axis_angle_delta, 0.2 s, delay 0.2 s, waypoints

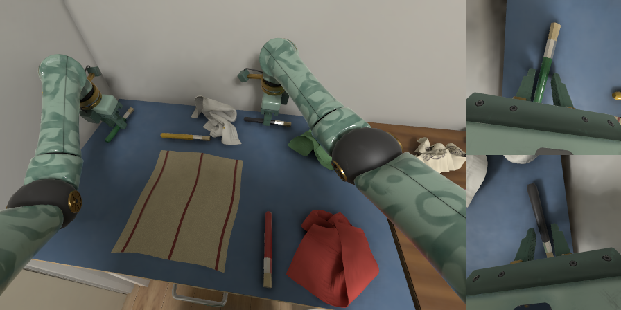R 690 -107 807, 14 -1 -99, 97 -17 14, 28. L 669 360 798, 27 -7 -96, -20 -98 1, 30. Base. Head 0 52. Camera 189 0 1258, 62 0 -79, 0 -100 0

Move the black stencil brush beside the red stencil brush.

right position: 0.0 0.0 0.0; rotation: -0.84 -0.45 0.31 0.3; gripper: 2.9
left position: 0.0 0.0 -0.3
base: 0.0 0.0 0.0
head: 0.0 0.1
